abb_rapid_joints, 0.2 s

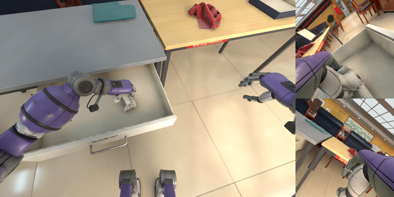R joints 2 133 -38 132 119 54 -11, 419 -358 833, 40 7 -91, 90 16 41, 30, tips 15 24 124, 21 69 125, 4 69 125, -12 69 121. L joints 51 41 -36 111 63 -56 -33, 460 88 710, 13 -11 -99, -37 92 -15, 16, tips 15 -24 125, 22 -55 127, 4 -55 126, -13 -49 122. Torso joints 328. Base. Head 0 60. Camera 179 0 1191, 50 0 -87, 0 -100 0
T_ROB_R: MoveAbsJ [2.3,133.1,-37.9,132.3,119.5,54.3,-11.4], vmax, fine, tool0;
T_ROB_R: g_MoveTo 29.9;
T_ROB_R: Set_thumb [14.9,24.3,124.3];
T_ROB_R: Set_index [20.8,69.2,125.4];
T_ROB_R: Set_middle [4.0,69.2,125.4];
T_ROB_R: Set_ring [-12.2,69.4,121.3];
T_ROB_L: MoveAbsJ [50.8,41.2,-35.9,111.3,63.2,-56.2,-32.7], vmax, fine, tool0;
T_ROB_L: g_MoveTo 15.7;
T_ROB_L: Set_thumb [14.7,-24.0,125.4];
T_ROB_L: Set_index [21.9,-54.7,126.5];
T_ROB_L: Set_middle [3.6,-54.7,125.7];
T_ROB_L: Set_ring [-13.2,-48.9,121.9];
Set_torso [328.4];
Set_base [0.0,0.0,0.0];
Set_head [-0.1,60.1];

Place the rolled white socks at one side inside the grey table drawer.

T_ROB_R: Set_ring [-12.2,69.5,121.4];
T_ROB_L: MoveAbsJ [51.7,38.9,-37.3,109.0,62.5,-55.8,-33.8], vmax, fine, tool0;
T_ROB_L: g_MoveTo 0.9;
T_ROB_L: Set_thumb [14.7,-33.2,123.7];
T_ROB_L: Set_index [21.2,-50.5,125.3];
T_ROB_L: Set_middle [3.8,-52.5,124.8];
T_ROB_L: Set_ring [-12.8,-47.3,121.1];
Set_head [-0.1,60.0];
